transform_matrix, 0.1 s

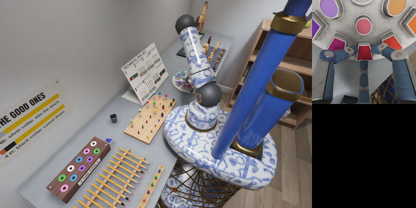R 224 -398 37, 0 0 -100, -99 12 0, 27, tips 0 -21 147, 20 11 147, -18 10 146. Base. Camera 10 593 822, 33 -63 -70, -88 -47 2
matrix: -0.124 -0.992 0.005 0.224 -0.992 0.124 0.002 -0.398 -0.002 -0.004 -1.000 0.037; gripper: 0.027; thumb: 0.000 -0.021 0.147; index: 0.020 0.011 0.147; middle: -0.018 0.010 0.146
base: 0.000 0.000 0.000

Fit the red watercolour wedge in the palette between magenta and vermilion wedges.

matrix: -0.124 -0.992 0.006 0.224 -0.992 0.124 0.001 -0.398 -0.002 -0.005 -1.000 0.034; gripper: 0.012; thumb: 0.000 -0.014 0.143; index: 0.011 0.006 0.143; middle: -0.010 0.006 0.143
